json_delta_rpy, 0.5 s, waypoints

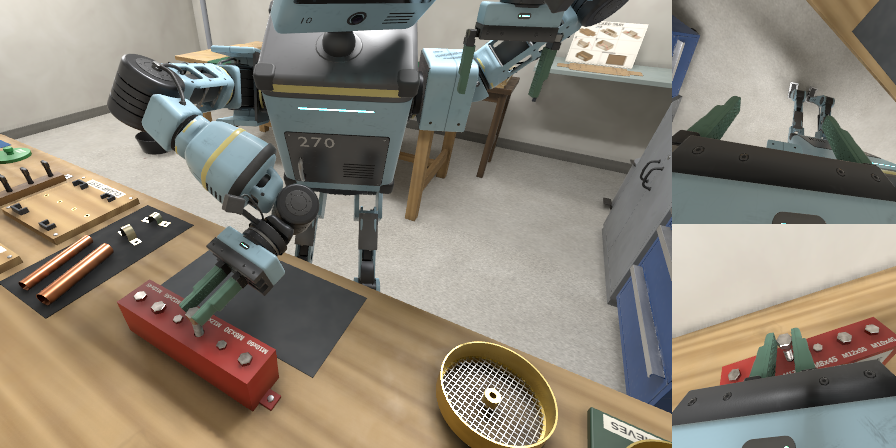R 650 -152 115, 77 -54 -34, -57 -82 1, 21. L 323 287 352, 0 0 -100, 0 -100 0, 110. Base. Camera 968 60 504, -81 -5 -58, -8 100 2

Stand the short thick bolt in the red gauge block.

{"right": {"position": {"x": 0.0, "y": -0.2, "z": -29.7}, "rotation": {"roll": 0.0, "pitch": 0.1, "yaw": 0.0}, "grip": 0.00}, "left": {"position": {"x": 0.0, "y": -0.1, "z": 0.0}}, "base": {"forward": -0.1, "left": 0.1, "turn_left": 0.0}}
